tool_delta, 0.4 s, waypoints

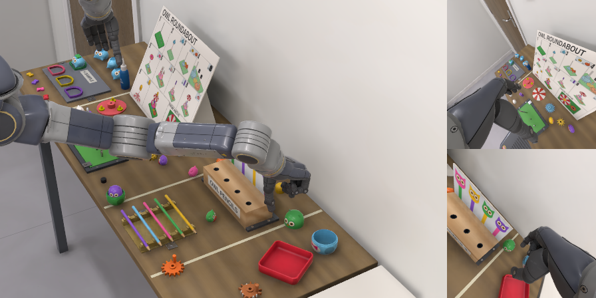R 119 987 1228, 0 100 -1, 71 0 71, 32, tips 15 15 124, 15 79 125, 7 43 74, -10 40 66, -21 39 59. L -266 812 1572, 17 98 -8, 31 -13 -94, 96, tips 15 12 123, 21 -106 124, 4 -106 125, -13 -107 122, -28 -104 102. Camera 1093, 0 57 82, 100 1 0

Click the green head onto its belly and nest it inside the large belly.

R508553520499501501500t500500500i500500500m500500500r500500500l500500500 L500500500
